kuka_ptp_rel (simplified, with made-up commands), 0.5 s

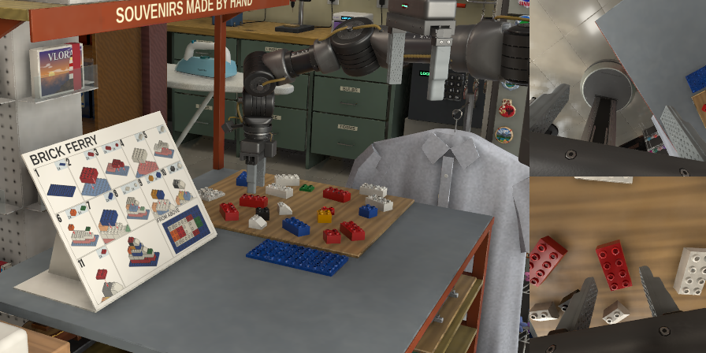R joints 87 60 -124 39 -64 27 -69, 451 -735 61, 0 0 -100, -60 -80 0, 51. L joints 155 -7 -136 95 -25 60 -159, 457 5 447, 0 0 -100, 0 -100 0, 110. Torso joints 777. Base. Camera 992 965 639, -30 -91 -30, -95 30 3

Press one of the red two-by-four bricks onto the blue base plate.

R: PTP_REL {A1 -5.68, A2 -3.12, A3 -1.14, A4 -5.05, A5 4.84, A6 4.36, A7 -1.41}
L: PTP_REL {A1 0.07, A2 0.06, A3 0.05, A4 0.12, A5 0.00, A6 -0.06, A7 0.04}
